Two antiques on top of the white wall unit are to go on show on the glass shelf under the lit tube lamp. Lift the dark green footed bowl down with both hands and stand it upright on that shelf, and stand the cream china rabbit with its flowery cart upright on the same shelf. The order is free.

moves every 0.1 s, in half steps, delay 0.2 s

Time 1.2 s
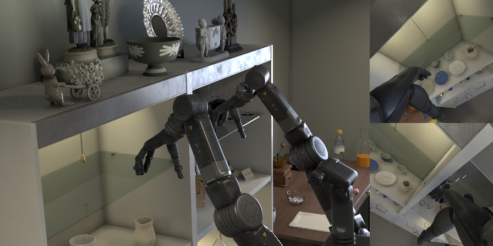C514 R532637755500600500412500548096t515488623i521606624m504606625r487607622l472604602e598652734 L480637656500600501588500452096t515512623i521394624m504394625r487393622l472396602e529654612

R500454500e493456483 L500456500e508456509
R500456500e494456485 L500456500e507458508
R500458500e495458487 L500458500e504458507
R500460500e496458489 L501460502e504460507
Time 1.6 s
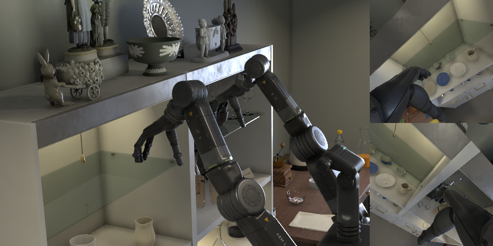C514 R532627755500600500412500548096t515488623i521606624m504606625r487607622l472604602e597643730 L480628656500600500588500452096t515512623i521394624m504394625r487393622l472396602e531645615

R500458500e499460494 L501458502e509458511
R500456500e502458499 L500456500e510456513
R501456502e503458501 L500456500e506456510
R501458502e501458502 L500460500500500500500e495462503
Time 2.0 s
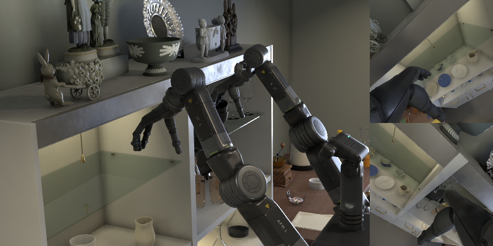C514 R531619755499600500412499548096t515488623i521606624m504606625r487607622l472604602e596634728 L479619657500600500588500452096t515512623i521394624m504394625r487393622l472396602e533636616

R500466500499500498500e507462517 L502466499e476474491
R500476500e513472527 L502476499e471484486
R502486499e509486520 L501488497e484492493
hold
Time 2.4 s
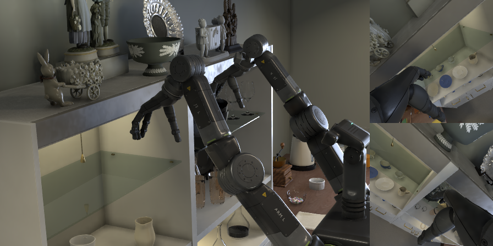C514 R531612756500600500412500548096t515488623i521606624m504606625r487607622l472604602e596625729 L479612657500600500588500452096t515512623i521394624m504394625r487393622l472396602e531628617

L506496499500500500500
L506496499
hold
hold
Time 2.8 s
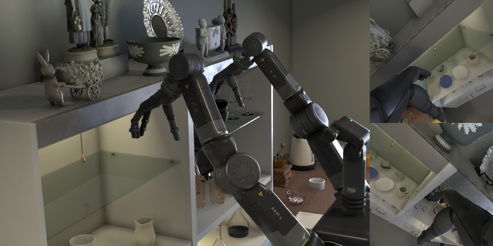C514 R531611756500600500412500548096t515488623i521606624m504606625r487607622l472604602e598624731 L479611657500600500588500452096t515512623i521394624m504394625r487393622l472396602e529628616

E502506
E511527
E523558
R504498498 E535587
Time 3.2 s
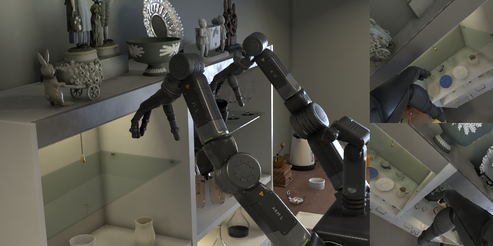C514 R531611756500600500412500548096t515488623i521606624m504606625r487607622l472604602e597624731 L479611657500600500588500452096t515512623i521394624m504394625r487393622l472396602e530628616

L505496497 E540602
E538596
E527569
hold
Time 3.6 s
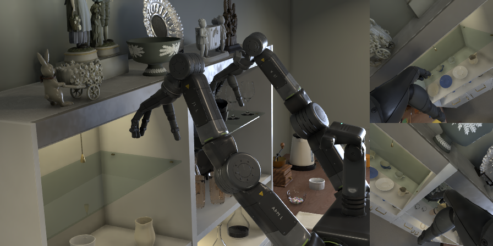C514 R531611756500600500412500548096t515488623i521606624m504606625r487607622l472604602e597624731 L479611657500600500588500452096t515512623i521394624m504394625r487393622l472396602e530628616

hold
hold
hold
hold
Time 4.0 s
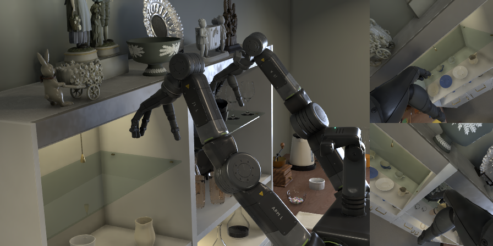C514 R531611756500600500412500548096t515488623i521606624m504606625r487607622l472604602e597624731 L479611657500600500588500452096t515512623i521394624m504394625r487393622l472396602e530627616

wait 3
Li501500500r500511501l500502501
Li502500500m501500500r500542494l502524507
Lm502500500r502564467l506554496
Li502500500r503552448l507562468
Lr502525453l504539454
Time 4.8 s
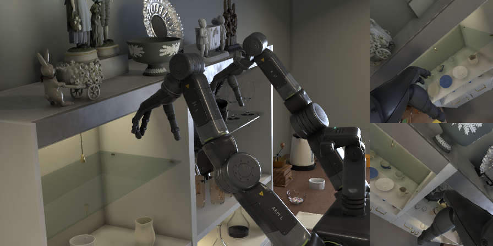C514 R531611756500600500412500548096t515488623i521606624m504606625r487607622l472604602e597624731 L479611657500600500588500452096t515512623i522395624m504394625r487421620l473410608e530627616

Ll502512462
Lr500500493
Li500502501r500499497
L496486493505500509500t500494501i500509501m500506500l500500498
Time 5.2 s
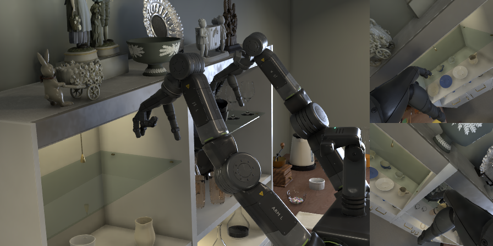C514 R531611756500600500412500548096t515488623i521606624m504606625r487607622l472604602e597624731 L479611657500600500588500452096t515512623i524395624m506394625r490460568l478461563e530627616

L486466481511498522500t500489501i500514501m500512500
L478446469517496535500t500488501i500512500m500512500
L472432463520496544500t500487500i500509499m500512500
L467424462524496551500t500494500i500504500m500505500
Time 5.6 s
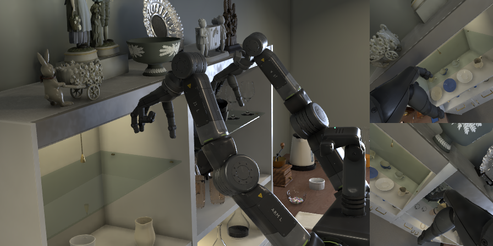C514 R531611756500600500412500548096t515488623i521606624m504606625r487607622l472604602e597624731 L476607655490599505588511454085t515504624i524406626m506402625r490460566l478461560e528628613

L467422466525498555500t500494500i500503500m500505500
L461422470526498557500t500495500i500503500
L454420474524498558500t500487500i500507500m500506500r500500498l501500498
L447418478523494556500t500496500i500502500m500502500r500501500l501500500
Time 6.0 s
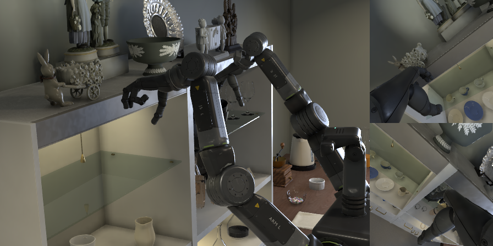C514 R531611755500600500412500548096t515488623i521606624m504606625r487607622l472604602e597624731 L468591648455587520578549461069t515495624i524412625m506411625r490459566l478461560e524631603

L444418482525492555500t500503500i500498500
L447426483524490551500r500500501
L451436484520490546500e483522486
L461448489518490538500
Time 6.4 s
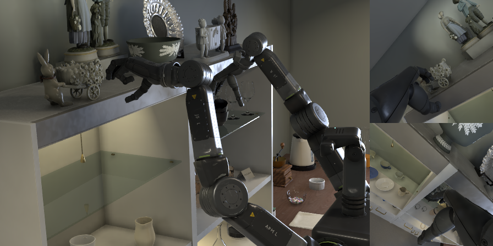C514 R531611755500600500412500548096t515488623i521606624m504606625r487607622l472604602e597624731 L455573644425559531553581475062t515491624i524415625m506414625r490460566l479461560e520636597

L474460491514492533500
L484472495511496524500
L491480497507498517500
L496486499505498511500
